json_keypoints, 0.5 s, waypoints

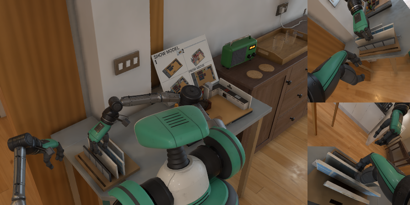R 503 84 92, -1 0 -100, 0 100 0, 3, tips 15 37 124, 24 56 125, 7 56 125, -10 40 61, -21 39 56. L 522 280 143, -1 -1 -100, -48 88 0, 32, tips 15 -23 125, 24 -70 126, 7 -70 125, -10 -40 66, -21 -39 60. Base. Camera -401 517 1070, 63 -51 -59, -63 -77 -1
{"right": {"points": [503.9, 84.0, 211.7, 503.2, 72.0, 91.8, 503.2, 95.3, 91.7], "thumb": [15.2, 37.5, 124.1], "index": [24.1, 55.7, 125.1], "middle": [6.8, 55.8, 125.1], "ring": [-9.6, 40.2, 61.4], "little": [-20.9, 39.4, 55.8]}, "left": {"points": [523.4, 280.3, 263.4, 510.0, 302.5, 143.4, 534.8, 256.8, 143.4], "thumb": [15.0, -23.1, 124.5], "index": [23.6, -70.2, 125.7], "middle": [6.5, -70.2, 125.4], "ring": [-10.2, -40.0, 65.8], "little": [-21.4, -39.0, 59.7]}, "base": [0.0, 0.0, 0.000]}

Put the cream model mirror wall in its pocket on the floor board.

{"right": {"points": [504.1, 84.3, 240.3, 503.4, 74.0, 120.3, 503.4, 94.0, 120.3], "thumb": [17.0, 51.5, 119.0], "index": [22.7, 48.8, 122.4], "middle": [6.2, 49.0, 121.8], "ring": [-9.5, 41.1, 57.3], "little": [-21.2, 40.7, 52.1]}, "left": {"points": [523.5, 280.2, 263.4, 510.0, 302.5, 143.4, 534.9, 256.7, 143.4], "thumb": [15.2, -23.0, 124.5], "middle": [6.5, -69.9, 125.4], "ring": [-10.3, -40.4, 65.5], "little": [-21.2, -39.0, 59.7]}}
